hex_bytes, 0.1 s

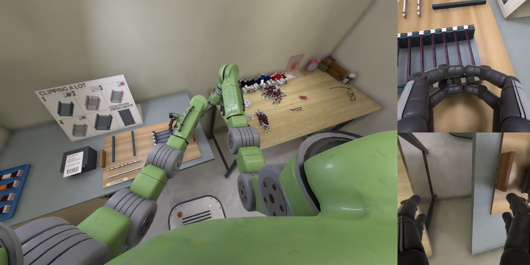R 74 605 512, -24 97 -8, -92 -25 -32, 126, tips 19 -79 144, 18 78 144, -18 79 144, -18 -78 144. L -156 652 416, -64 76 -10, -15 1 99, 0, tips 18 7 130, 18 -6 130, -18 -9 131, -18 9 131. Base. Camera 711, 0 85 53, 100 0 0

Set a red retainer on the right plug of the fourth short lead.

800800800800800800000800800800800800800800800800800800800800800800800800800FEE800800800800800800800800800800800800800800800
